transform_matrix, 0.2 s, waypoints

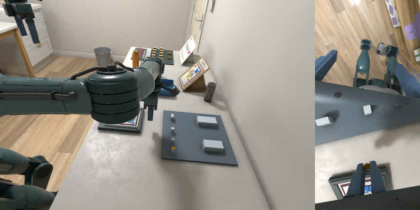R 498 -342 65, -1 -1 -100, -79 -61 2, 11. L 319 162 281, 0 0 -100, 0 -100 0, 110. Base. Camera 85 -688 524, 64 49 -60, 65 -76 7
right matrix: 0.610 -0.792 -0.010 0.498 -0.792 -0.610 -0.013 -0.342 0.005 0.016 -1.000 0.065; gripper: 0.011
left matrix: 1.000 0.000 0.000 0.319 0.000 -1.000 0.001 0.162 0.000 -0.001 -1.000 0.281; gripper: 0.110
base: 0.000 0.000 0.000

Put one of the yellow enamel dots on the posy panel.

right matrix: 0.611 -0.792 -0.010 0.500 -0.792 -0.611 -0.010 -0.291 0.002 0.014 -1.000 0.059; gripper: 0.009
left matrix: 1.000 0.000 0.000 0.319 0.000 -1.000 0.000 0.161 0.000 0.000 -1.000 0.282
